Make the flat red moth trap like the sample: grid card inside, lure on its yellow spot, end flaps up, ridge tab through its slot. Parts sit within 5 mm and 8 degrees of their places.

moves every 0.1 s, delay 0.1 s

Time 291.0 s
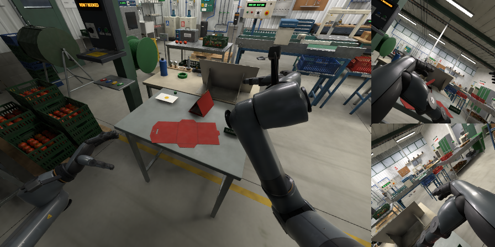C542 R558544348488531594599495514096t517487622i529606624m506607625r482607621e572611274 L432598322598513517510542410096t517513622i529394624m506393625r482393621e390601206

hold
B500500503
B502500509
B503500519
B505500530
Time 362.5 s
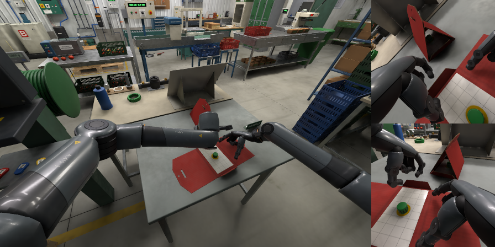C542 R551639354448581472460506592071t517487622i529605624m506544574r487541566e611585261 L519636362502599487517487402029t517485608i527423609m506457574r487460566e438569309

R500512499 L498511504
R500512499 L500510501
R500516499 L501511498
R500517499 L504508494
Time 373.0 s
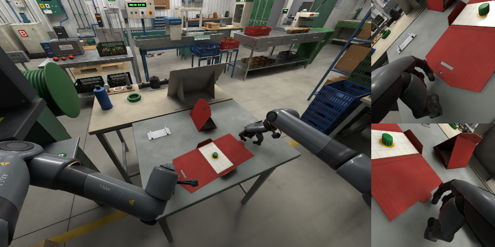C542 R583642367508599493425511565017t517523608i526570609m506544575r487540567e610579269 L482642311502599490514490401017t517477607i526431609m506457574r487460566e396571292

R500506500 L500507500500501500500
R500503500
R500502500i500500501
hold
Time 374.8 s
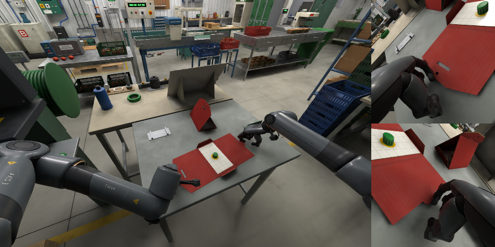C542 R582642366508599493426511566016t517523608i526568609m506544575r487540567e610579269 L484643312501599489514489402017t517477607i526431609m506457574r487460566e398572293

R495482497 L505481502
R492479497 L507476503
R489476495 L511469505e506485509
R487475494 L515464508501501499500i501495500
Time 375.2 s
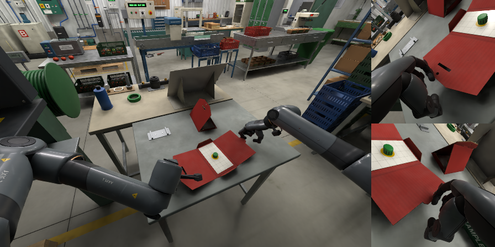C542 R581634366508599493426511566017t517523608i526568609m506544575r487540567e611577268 L485634313501599489514489402017t517477607i526431609m506457574r487460566e398569294

R485476492497499505500i500505502 L519465509502501495500
R483479491495499509500i500506502 L520470510504501491500
R481482490493499512500e501495501 L522475511506501489500
R480485489492499514500 L524479512507501487500i501495503
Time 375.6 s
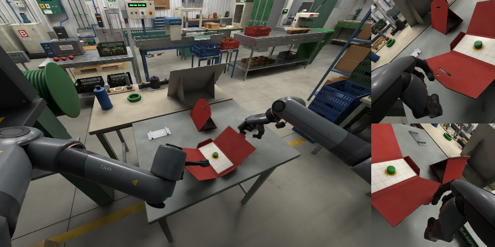C542 R575623363499599489425507566016t517523608i526568608m506544575r487540567e613573267 L492620317510599494513493401017t517477607i526431608m506457574r487460566e400564297

R479489489491499515500i500507503 L525483513508501485500
R479493489490499516500 L525488514508501484500e501506499
R480496489490499516500 L525493513508501483500
R481499490490499516500 L523497513508501483500
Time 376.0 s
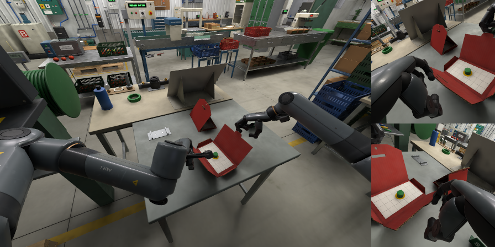C542 R566617358477595477424497565017t517523608i526569608m506544575r487540567e613573268 L503612323532595507513503401018t517477607i526430608m506457574r487460566e400565297

R482502491490499516500i500506503 L521501512507501484500i500496503
R483504492490499516500 L519503511507501484500i500497503
R485506493490500516500i500506503 L518505511508500483500
R485507494490500515500i500505503 L517507510507500484500i500498503e502522493
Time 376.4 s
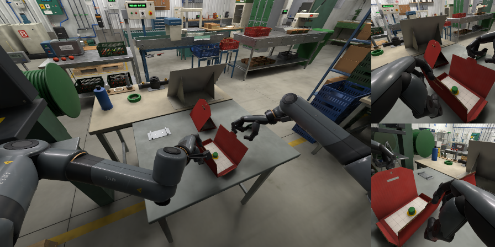C542 R558615354455582465426487566018t517523608i526571609m506544575r487540567e611578269 L512609327554582518514513402019t517477607i526428609m506457574r487460566e400572295

R486505494491499514500 L516507510507501485500i500500501e503519494
R488504493493500512500i500499501 L514504508506501487500
R488506492496500507500i500498500 L512506505504500493500i500502499
R487508492i500497499 L511509504i500502499
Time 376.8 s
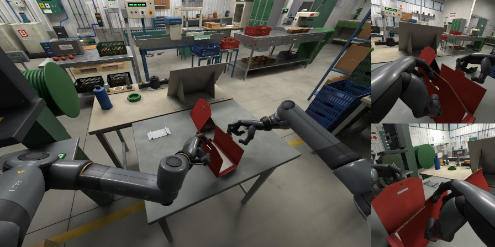C542 R552617350440567456429481568020t517523608i526574612m506544575r487540567e608584268 L519612331569568525517519403019t517477607i526427611m506457574r487460566e401581291

R487513492i500497499 L510517505500500499500i500502499
R486515492i500498499 L509524505i500502499
R485513492i500498499 L507524504i500502499e508510499
R486511492 L505520503e507506500
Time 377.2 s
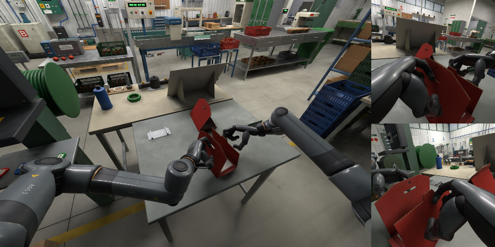C542 R546623347440567456429480567018t517523608i526571610m506544575r487540567e607587267 L524620333570567525517519403018t517477607i526430610m506457574r487460566e405587291

R487509493i500499499 L504513502
R489508494 L504507502
R492505496 L504503502
R496504497 L503501502
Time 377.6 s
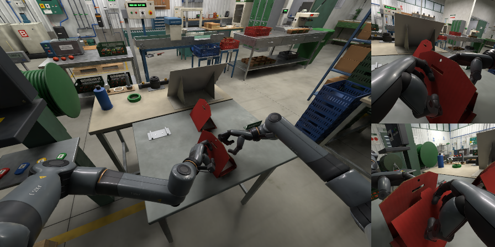C542 R541627344440567456429480567017t517523608i526569609m506544575r487540567e607590265 L526625334570567526517519403017t517477607i526431609m506457574r487460566e408589291

Li500499500
hold
R500500500
Ri500500501
hold
R499501500 L501501500i500499500
L502501501
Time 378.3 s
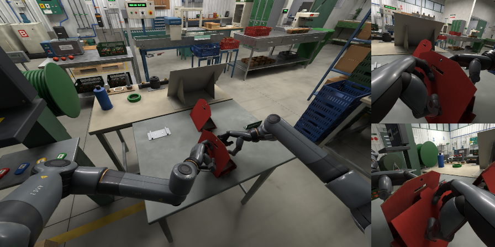C542 R540627344440567456429480567017t517523608i526569609m506544575r487540567e607590264 L526625334570567526517519403017t517477607i526431609m506457574r487460566e408590291

L504502502i500499500
Ri500501500 L505502503
R500500500 L505502503
R501499500 L504502502i500499501
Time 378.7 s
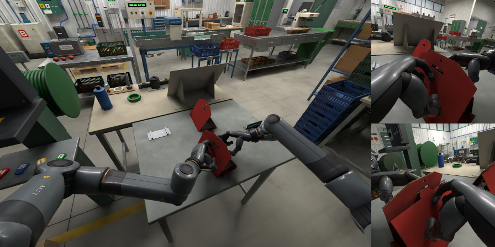C542 R540627344440567456429480567017t517523608i526569609m506544575r487540567e607590264 L527625335570567526517519403017t517477607i526431608m506457574r487460566e410590292

L504502502
R501499501 L504503502i500499501
R501499501 L504503502
L503503502
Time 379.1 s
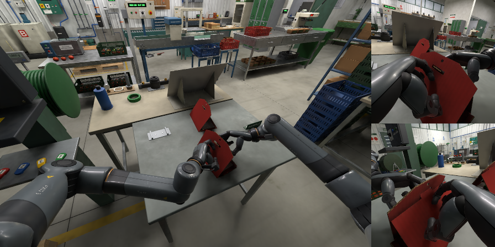C542 R540627344440567456429480567017t517523608i526570609m506544575r487540567e607590265 L529626336570567526517519403017t517477607i526430609m506457574r487460566e412591292

L503502502
Ri500501501 L503503502
hold
Ri500502501
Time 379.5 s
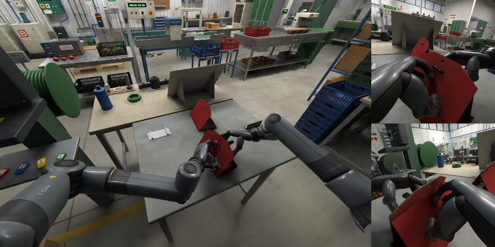C542 R541627344440567456429480568017t517523608i526569608m506544575r487540567e607590265 L530627337570566526517520403017t517477607i526431608m506457574r487460566e413592293

hold
Li500497502
R501500500t500497500i500505501 L500502499t500503500i501494502
R509499505t500491501i501512501e501495504 L492501495t500509501i501487502e491496499
R519496511500500499500t500486507i501519508 L481498490499500501500t500514508i502479509e482492495
R527489515500502496500t500485513i501518514 L472489485496498502500t499515513i501482514e475488493
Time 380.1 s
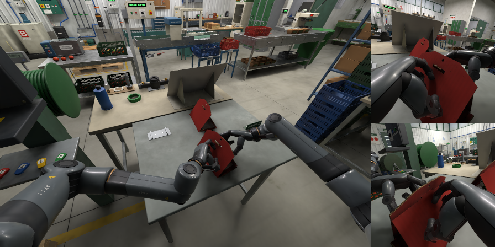C542 R542627345440567456429480567023t517520608i526574609m506544575r487540567e607589265 L529627336570566526517519403023t517480608i526425610m506457574r487460566e411591292

R531482516500503493500t500487514i501511513 L467481481494496504500t499512514i500493513e473484492
R534477517500504491500i500502507 L465476480492494505500i500502506e474480493
R535476518500505490500t500496504 L466476481491493506500i500502502e476478494
R530480515500504490500 L471479484492494505500e481482494
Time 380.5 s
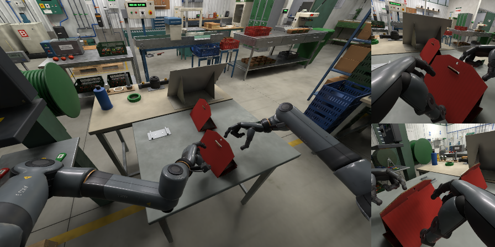C542 R556620352444572458430487570049t517503623i528592624m506544575r487540567e609582269 L515620328565572524522513403047t516496623i528410624m506457574r487460566e400584289

R522484512500503492500 L477483487494496504500t500501500e485484495
R512491506 L487491493496498503500
R504497502500501499500 L496496498
hold
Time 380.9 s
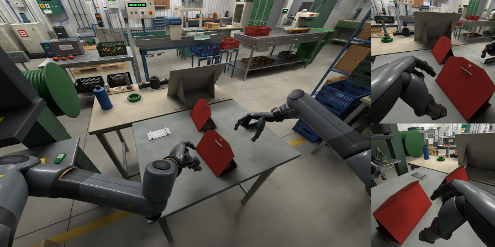C542 R566613357451578461433494574049t516502624i528590624m506544575r487540567e610576271 L505613323559578521528505404048t516497624i528410625m506457574r487460566e394578287

hold
Lt501500500
hold
hold
